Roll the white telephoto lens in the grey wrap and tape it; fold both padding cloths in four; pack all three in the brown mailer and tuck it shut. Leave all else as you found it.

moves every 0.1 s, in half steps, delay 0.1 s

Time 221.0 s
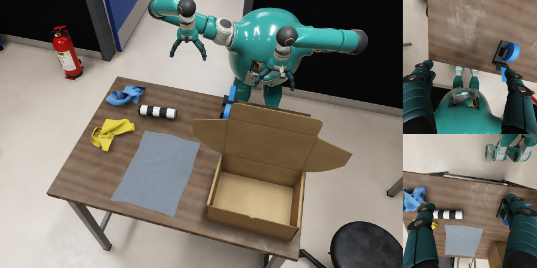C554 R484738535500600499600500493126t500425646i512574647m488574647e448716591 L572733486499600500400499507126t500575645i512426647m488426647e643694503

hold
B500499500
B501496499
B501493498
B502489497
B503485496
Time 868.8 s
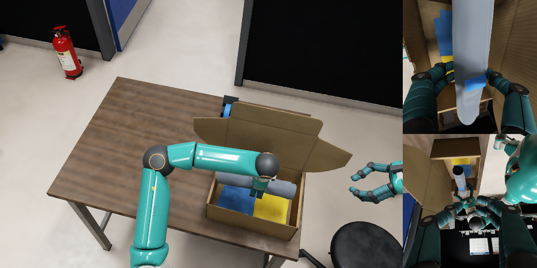C554 R607699355432571519473500404025t500478646i512521647m488521647e647706287 L549749384508595530526469592049t500534646i512468647m488468647e469695370

L506518496
L505526498496500500500
L504532497495500502500
L501538498494500504500
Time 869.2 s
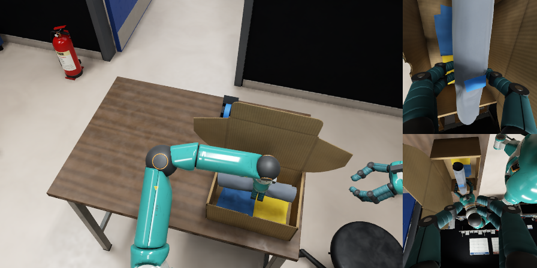C554 R607699355432571519473500404025t500478646i512521647m488521647e646706287 L550755383508596527526472593049t500534646i512468647m488468647e471697371

L501542498492500503500
L501544498493500501500
L498546499493500501500
L498546499492500503500
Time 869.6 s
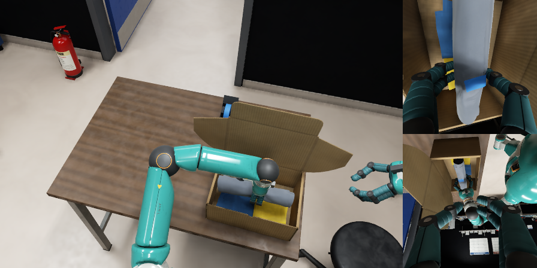C554 R607699355432571519473500404025t500478646i512521647m488521647e647706287 L550765383506597522526477594049t500534646i512468647m488468647e472702374

L498544499492500503500e506520510
L500540500493500501500e505516507
L500534500495500502500
L498528499496500503500
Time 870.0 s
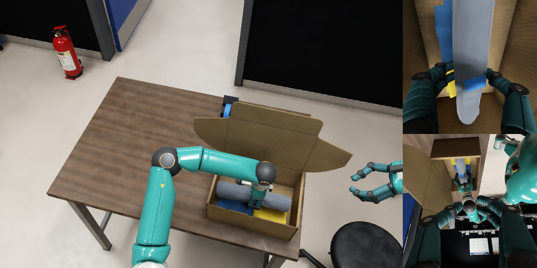C554 R607699355432571519473500404025t500478646i512521647m488521647e647706287 L550775383505599516526483595049t500534646i512468647m488468647e473707376

L498522499496500500500
L498516499
L500510500
L500504500499500502500
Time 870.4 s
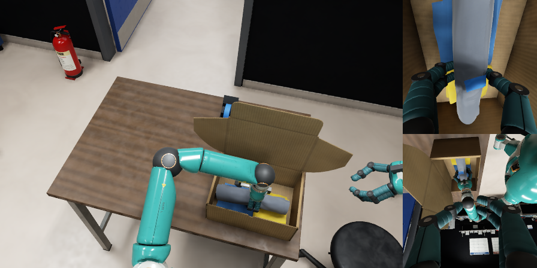C554 R607699355432571519473500404025t500478646i512521647m488521647e647706287 L550779383504599514526486595049t500534646i512468647m488468647e474710378

hold
hold
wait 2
L501498498
L501500498
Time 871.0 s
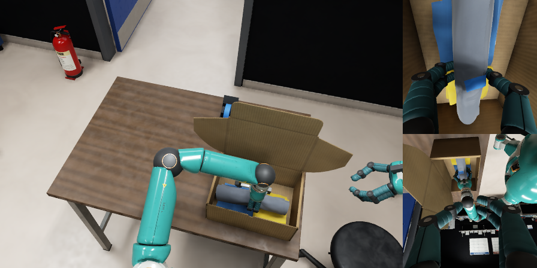C554 R607699355432571519473500404025t500478646i512521647m488521647e647706287 L550780383503599513526486595049t500534646i512468647m488468647e474710378

L500504500
L500506500
L498504499
L498504499
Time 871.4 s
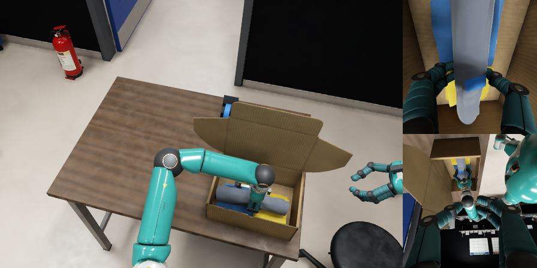C554 R607699355432571519473500404025t500478646i512521647m488521647e647706287 L550782383503599513526486595049t500534646i512468647m488468647e474711378

L500504500
L501504498
L501504498
L500504500
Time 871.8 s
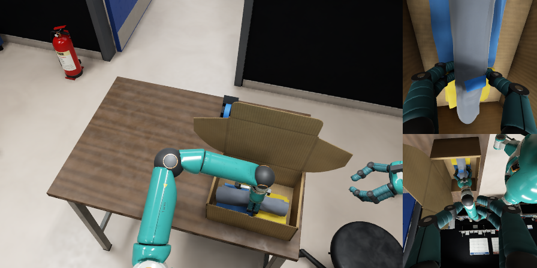C554 R607699355432571519473500404025t500478646i512521647m488521647e647706287 L550783383503599513526486595049t500534646i512468647m488468647e475712378

L500504500
L500504500
L500506500
L500506500
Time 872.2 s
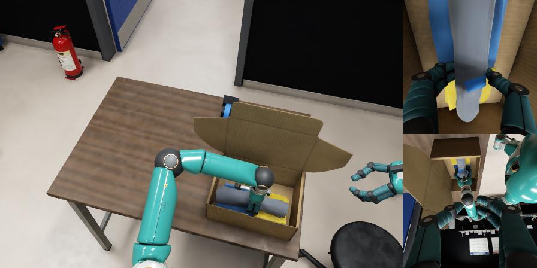C554 R607699355432571519473500404025t500478646i512521647m488521647e647706287 L550784383503599513526486595049t500534646i512468647m488468647e475712379

L500498500
hold
hold
hold
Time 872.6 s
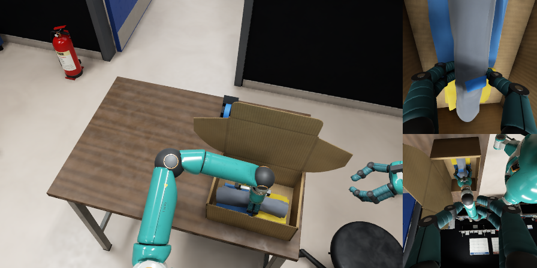C554 R607699355432571519473500404025t500478646i512521647m488521647e647706287 L550784383503599513526486595049t500534646i512468647m488468647e475712379

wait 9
L500504500m500517496
Lt500485497i500510498m500510498
Lt500501500i500496500m500496500
Lt500512500i500487500m500487500
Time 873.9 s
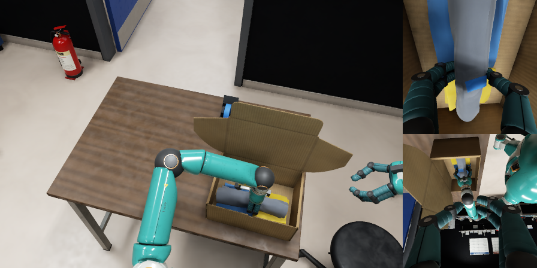C554 R607699355432571519473500404025t500478646i512521647m488521647e647706287 L550785383503599513526486595049t500534646i512468647m488468647e475713379

Lt500514500i500485500m500485500
Lt500513499i500488499
Lt500506499i500495499m500495499
Lt500501500
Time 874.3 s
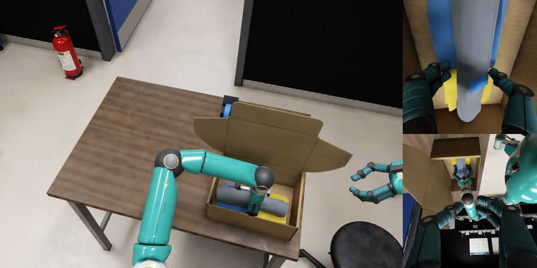C554 R607699355432571519473500404025t500478646i512521647m488521647e647706287 L550785383503599513526486595071t500545646i512457647m488456647e475713379

hold
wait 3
R499500502 L500492500
R501500503 L500484500
R502498505501500503500 L500474500501502498500
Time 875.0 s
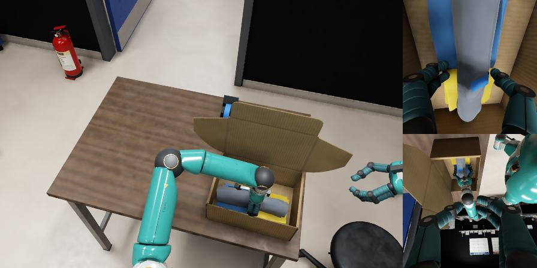C554 R607699355432571519473500404025t500478646i512521647m488521647e646706287 L550784383503599513526486595076t500547646i512454646m488454646e475712379

R503498508e502508510 L499466502503502499500
R501498512501500503500 L499456502503500499500
R502500514500500504500t500501500i500499500m500499500 L500448500503500499500
R500498518502500505500 L500442500503500499500
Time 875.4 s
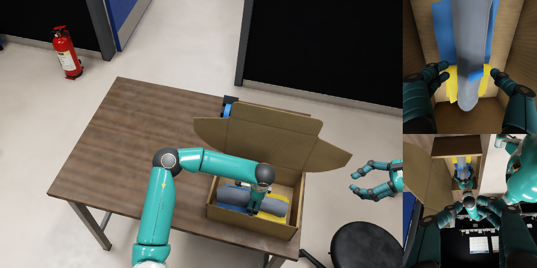C554 R607699357431569519473500404025t500478646i512521647m488521647e647706289 L550777383504599515527485595076t500547646i512454646m488454646e474709377

R501496521502500505500t500500499 L497434501505500498500i500501500m500501500
R502494523504500506500 L494430499505500498500t500495500i500504500m500504500
R501494528503500508500t500499500i500501500m500501500 L489426499505500498500t500497500
R501494530503500508500 L485426499505500498500t500496500
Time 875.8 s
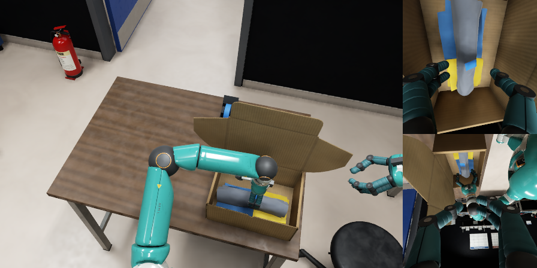C554 R607698361428566520473500404024t500479645i512520647m488520647e646706292 L549763383506598518527481594075t500547646i512455646m488455646e471703375

R500494531503500508500 L480430499505500498500t500490499i500508500m500508500
R498492530503500508500i500501499 L476438499505500498500t500498500i500502500m500502500e473468482
R497494528501500507500 L472446501502500496500t500492499i500508500m500508500
R498494526501500507500 L465456507495500493500t500501500i500500501m500500501
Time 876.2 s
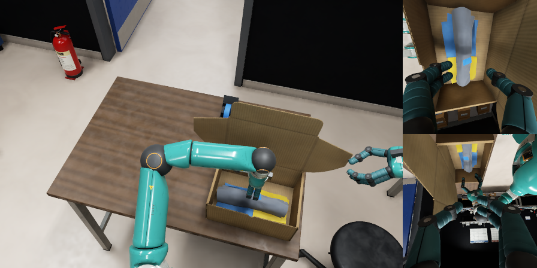C554 R607696367424561521473500404026t500478646i512521647m488521647e644706297 L545748383507597522527477594061t500539645i512461646m488461646e466696371

R498496526502502505500t500499500i500501500m500501500 L456464511488502489500t500499500i500501500
R496494525504502506500 L449470516486502488500m500500501
R495494522504500506500 L441472519485502490500m500501500
R496496521502500505500t500499500i500501500 L435474521483502489500t500495500i500504500m500505499
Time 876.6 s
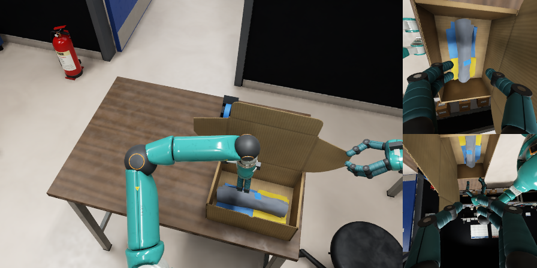C554 R606695373421557522473500404027t500477646i512521646m488521647e642706301 L536740385514598515526481595059t500538645i512462647m488461647e454696371

R496496521502500505500m500501499 L431476525484502487500t500497500i500503500m500504499
R496494521501500507500 L427478528484502487500t500496500i500504500
R496494521501500507500t500499500i500501500m500501500 L427478528484502487500t500490498i500508499m500508499
R495494522502500505500 L428478530484502487500t500497500i500502500m500502500
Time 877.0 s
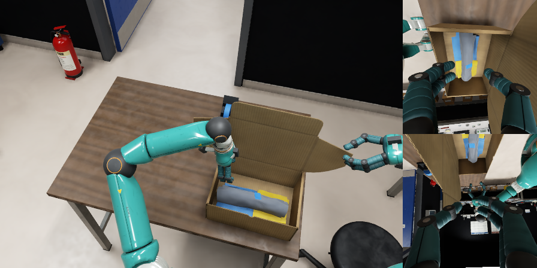C554 R606694377419554523473500404028t500477646i512522646m488522647e641706305 L524735389523597505526489596053t500535645i512465647m488465646e439701370

R495494522504500506500i500501500m500501500 L433478531486502488500t500492499i500507499m500507499e452514484
R493494521503500508500 L437478531487500486500t500502501i500501500m500500501
R495494522501500507500t500499500i500501500m500501500 L443476532488500485500t500501501i500500501m500499501
R494492524502500505500 L446478535491500482500i500500501m500500501
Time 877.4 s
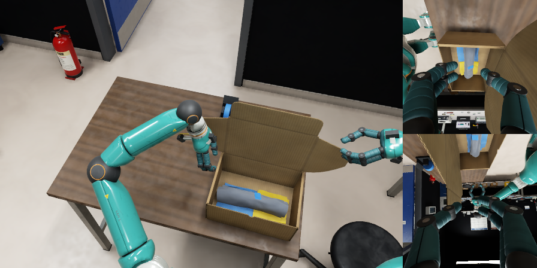C554 R604692382416548523473500404030t500476646i512523646m488523647e639706309 L507729395534594493527498596040t500528645i512471646m488471646e428705367

R493494526502500505500i500501500m500501500 L449478539492500480500i500499500m500501500
R492492525502500505500 L449478541493500478500t500496499i500504499m500504499
R492492525502500505500t500499500i500501500m500501500 L452478545493500478500t500497500i500503500m500503500
R492492525504502506500 L454480550493500478500t500494499i500505499m500504499
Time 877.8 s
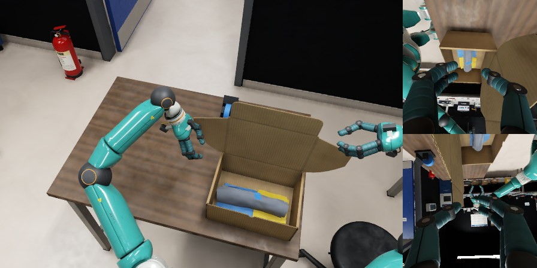C554 R603691387414545524473500404032t500475646i512524647m488524647e635706314 L497725402545588487527500596043t500531646i512470647m488470647e421709365

R492492525503502508500m500501500 L456480554495500479500t500499500i500502500m500502500
R493492523501500507500 L463482551497500480500t500496499i500503499m500504499
R492494520 L468484544496500482500t500500501i500501501m500501501
R494494517501500503500 L474488538496500487500t500497500i500502500m500501500
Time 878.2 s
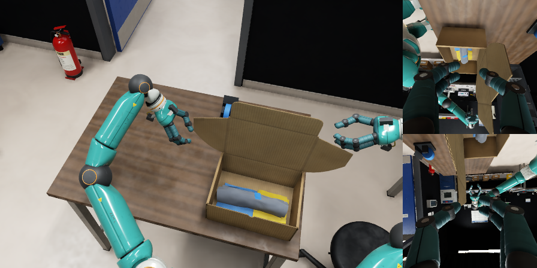C554 R601689393412540525473500404033t500474646i512525647m488524647e631705319 L486719414561578483527499596035t500526645i512474646m488474646e422712366

R495494513503500504500 L479490532497500489500t500502501i500500501m500499501
R497496510 L488492523497500492500
R496498507 L491496518498500495500t500502500
R497498505499500502500 L495498509
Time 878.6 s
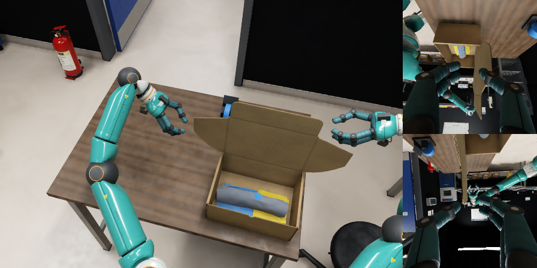C554 R600687396411538525473500404033t500474646i512525647m488525647e628705323 L482717421567571481527500596034t500526646i512475647m488474647e426712369

hold
hold
hold
R497504505
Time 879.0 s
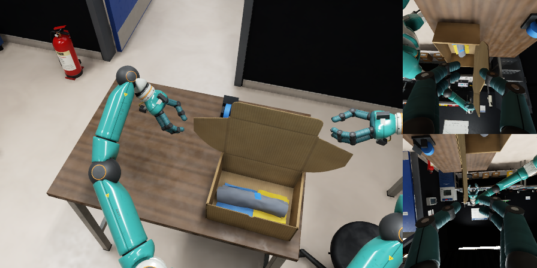C554 R599687397410537525473500404033t500474646i512525647m488525647e626705324 L481717422568571481528500596035t500527645i512475647m488474647e427712370

R494506512m500499500
R487510520
R482514522t500503500i500497500m500497500
R479516519t500506498i500496499m500496499
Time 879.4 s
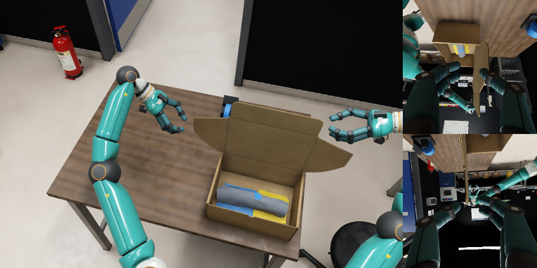C554 R598688399410537525473500404033t500474646i512525647m488524647e625705326 L481717422568571481527500596035t500527645i512475647m488474647e427712370

R475514514t500503500i500497500m500497500
R472512510t500504499i500497499m500497499e512502490
R473512509t500510497i500492498m500492498
R477510506t500501500i500499500m500499500
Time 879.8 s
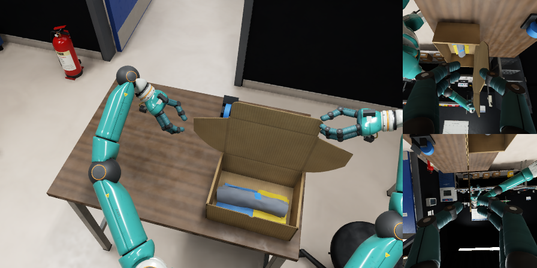C554 R593692402410537524473500404026t500478645i512521646m488521646e626706326 L481717422568571481527500596035t500527645i512475647m488474647e427712370

R482510504t500507498i500494499m500494499
Rt500498502i500500501m500500501
Rt500505499i500496499m500496499
Rt500497502i500501501m500501501
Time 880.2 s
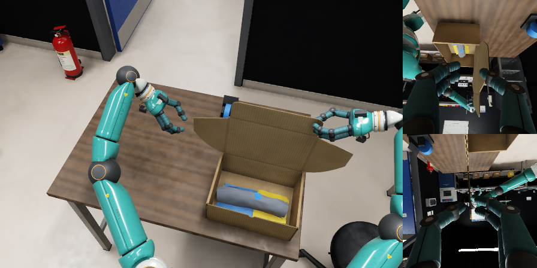C554 R589693403411537524474500404016t500484644i512517645m488516645e627707325 L481717422568571481527500596035t500527645i512475647m488474647e427712370

Rt500505498i500496499m500496499
Rt500501501i500499501m500499501
Rt500502501i500497501m500497501
Rt500501502i500498501m500498501
R498500499t500503501i500496501m500496501
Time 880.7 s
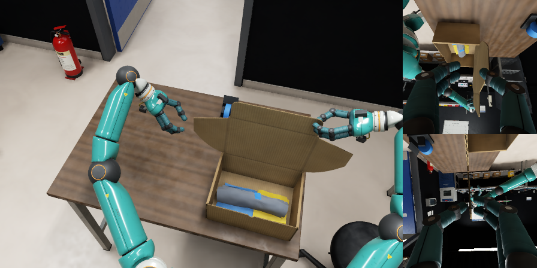C554 R589693403410537525473500404011t500486644i512514646m488514646e627707325 L481717422568571481527500596035t500527645i512475647m488474647e427712370

Rt500504500i500495500m500495500
R500500500t500505500i500495500m500495500
Rt500505500i500495500m500495500
Rt500505500i500495500m500495500
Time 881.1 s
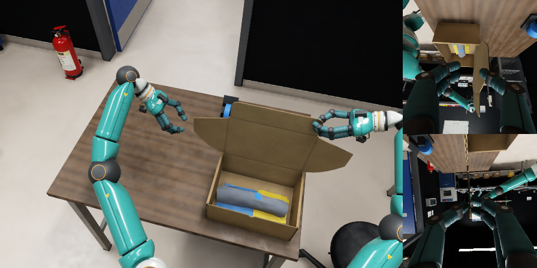C554 R589693403411537525473500404002t500490646i512509647m488509647e628707325 L481717422568571481527500596035t500527645i512475647m488474647e427712370

Rt500502499i500498499m500498499
Rt500506496i500495497m500495497
Rt500510494i500492496m500492496
Rt500512494m500491496
hold
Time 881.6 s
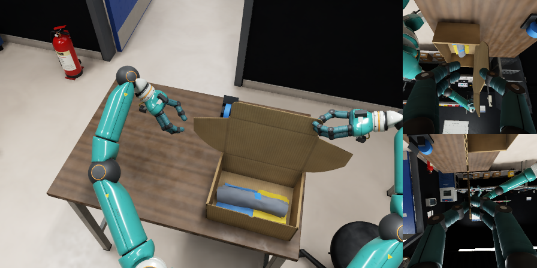C554 R589693403411537525473500404000t500492645i512508646m488508646e627707325 L481717422568571481527500596035t500527645i512475647m488474647e427712370

Ri500492496
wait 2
R501500498504500500500
R500500496508500497500
R499500493512500495500
R497500492516500495500
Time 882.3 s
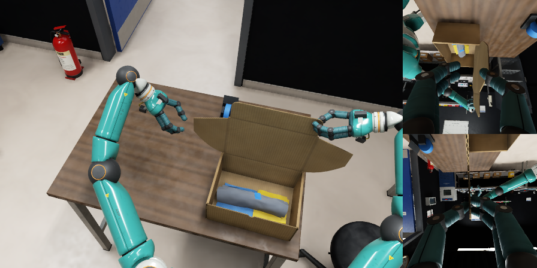C554 R588693403411537525474502404000t500492645i512508646m488507646e629707324 L481717422568571481527500596035t500527645i512475647m488474647e427712370

R498502490521500495500
R497502487523500494500
R497504485529500492500
R497506485531500491500
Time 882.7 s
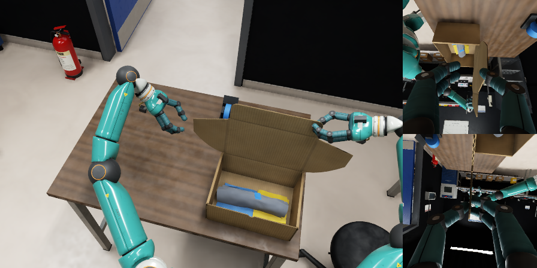C554 R588693401412537531474518405000t500492645i512509646m488506646e634708318 L481717422568571481527500596035t500527645i512475647m488474647e427712370

R497508485534500491500 L500500500
R497510485534500491500t500511495i500489496m500495498
R497512485532500490500
R497516487532500490500
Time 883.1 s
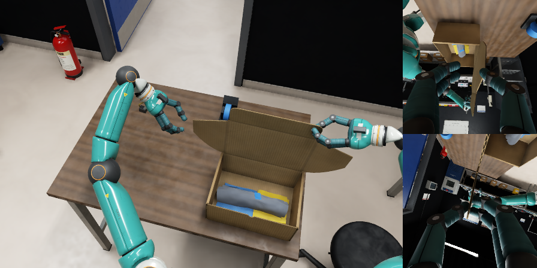C554 R587694397415533540475542413000t500492645i512510646m488505646e641711310 L481717422568571481527500596035t500527645i512475647m488474647e427712370

R498518490530500491500
R497518492527500491500m500498499
R498520495522500493500
R499520497517500493500i500489496m500501500
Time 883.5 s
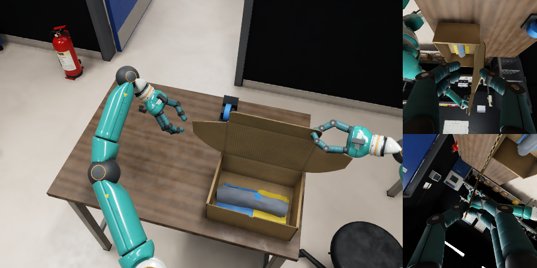C554 R586695394417528548478562425000t500490646i512510647m488503645e646714303 L481717422568571481527500596035t500527645i512475647m488474647e427712370

R499518502512500495500
R500518504507498495500m500496498
R500518504
hold
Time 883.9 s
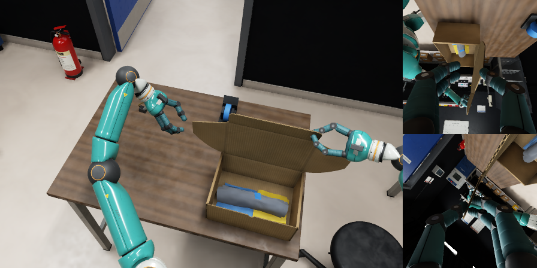C554 R586695393418526551480570432001t500489646i512510647m488503645e647716300 L481716422568571481527500596035t500527645i512475647m488474647e427712370

hold
R501516507t500515493m500499500
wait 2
R501516507501500498500
R500518504506500496500
R501520503509500496500e505502487
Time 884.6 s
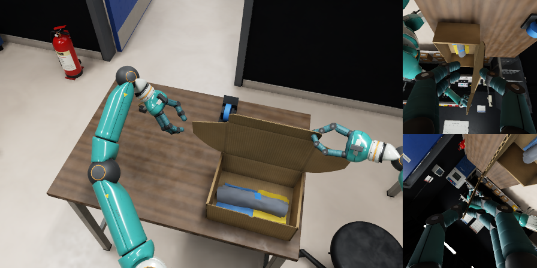C554 R586695393418525551480571433000t500489646i512510647m488501644e648716299 L481716422568571481527500596035t500527645i512475647m488474647e427712370

R501522503512500495500
R499524502515500492500
R499528502520500492500
R499530502522500491500
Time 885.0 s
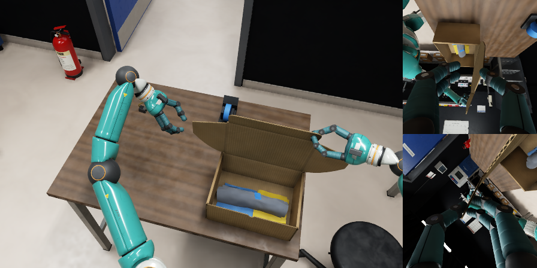C554 R586696392418522554482579441000t500488646i512510647m488500644e649717296 L481716422568571481527500596035t500527645i512475647m488474647e427712370

R499530502525500490500
R500530500528498490500
R500530500528498490500i500491497m500499499
R500530500528500490500
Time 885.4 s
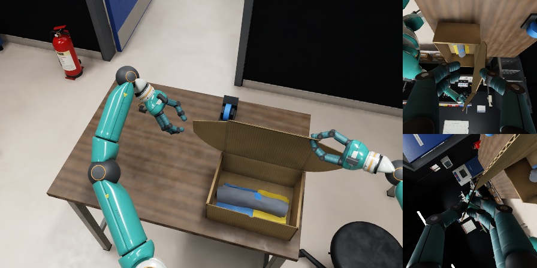C554 R585699391420516557487590457000t500488646i512508646m488500644e651720292 L481716422568571481527500596035t500527645i512475647m488474647e427712370

R500530500528500490500i500494498
R500526500524500492500
R501524503522500493500
R501520503519500494500t500516493m500497499
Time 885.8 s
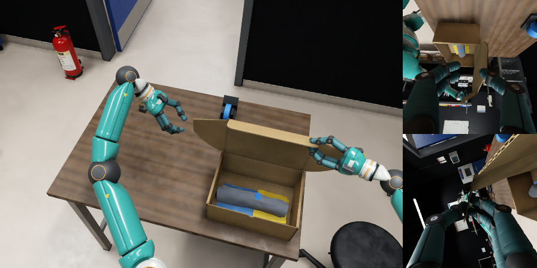C554 R585703390421508560493597477000t500488646i512507646m488501644e653723288 L481716422568571481527500596035t500527645i512475647m488474647e427712370

R501518503513500496500
R501516503509500496500m500496498
R501514503506498496500
R502512505503498499500
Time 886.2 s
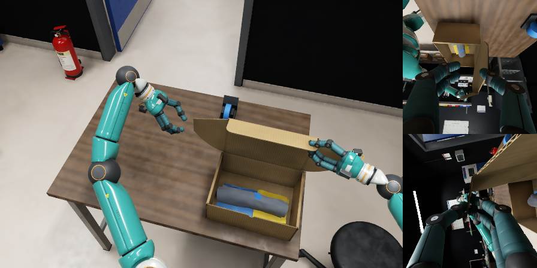C554 R585705390421504561497599489000t500489646i512507646m488502644e653725287 L481716422568571481527500596035t500527645i512475647m488474647e427712370

R502510505
hold
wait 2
R501510503501500498500
R501512503505500498500
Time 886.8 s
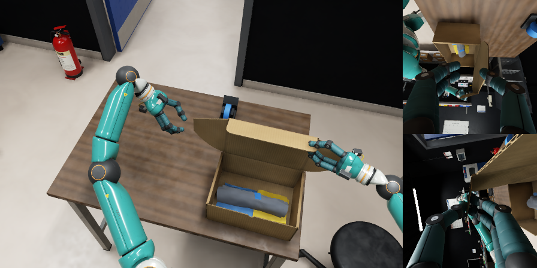C554 R585705390421503561498600491000t500489646i512507646m488502644e653725287 L481716422568571481527500596035t500527645i512475647m488474647e427712370

R503514504508500497500
R502516505511500497500
R502518505515500497500
R502520505519500494500i500496499e503512499
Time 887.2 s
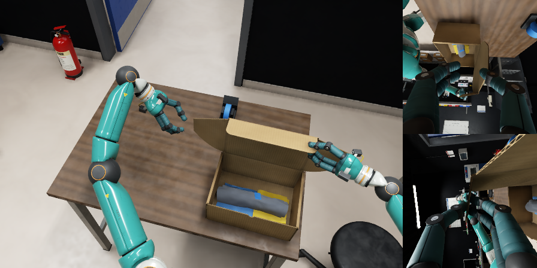C554 R585706390421501561499600497000t500489646i512507646m488503644e654727287 L481716422568571481527500596035t500527645i512475647m488474647e427712370

R502522505523500494500e503512499
R502522505526500493500e504518502
R504522506527500491500e504526505
R504522506529500492500
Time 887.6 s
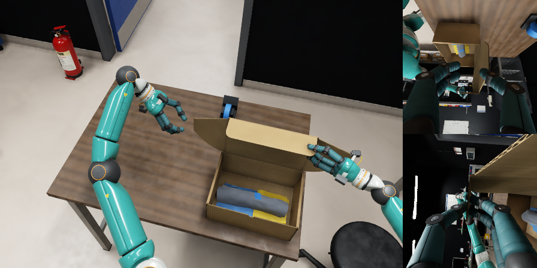C554 R585709390421494560505599516000t500489646i512506646m488503644e655730286 L481716422568571481527500596035t500527645i512475647m488474647e427712370

R504524509528500494500
R504522509528500494500
R504520509526500493500i500497498m500493497
R504518509522500493500
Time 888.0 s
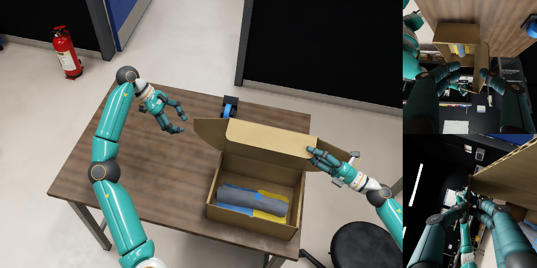C554 R585712391420487559509594534000t500489646i512506646m488503644e655736288 L481717422568571481527500596035t500527645i512475647m488474647e427712370

R506516510518500496500
R504516509514500498500
R504514509510500498500
R504510509505500498500
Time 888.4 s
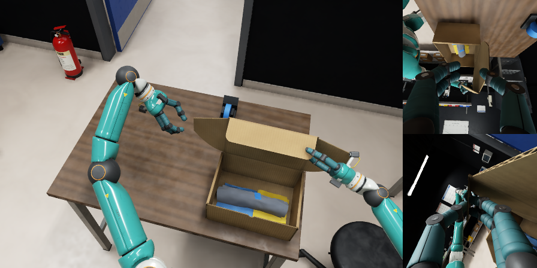C554 R585714392419481556514586549000t500489646i512506646m488503644e655743291 L481716422568571481527500596035t500527645i512475647m488474647e427712370

R504508506503500499500i500498500
hold
hold
hold
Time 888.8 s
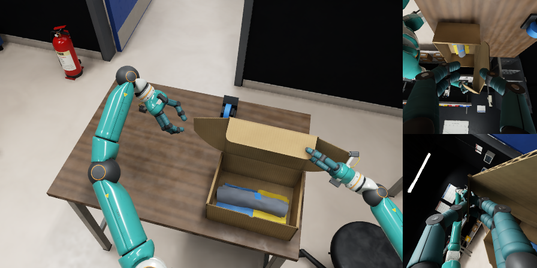C554 R585715392419479555515583553000t500489646i512506646m488504645e655744291 L481717422568571481527500596035t500527645i512475647m488474647e427712370

hold
R503506504495500502500
R502504501492500503500
R503502499489500503500
R501500498487500504500
R501496498484500505500
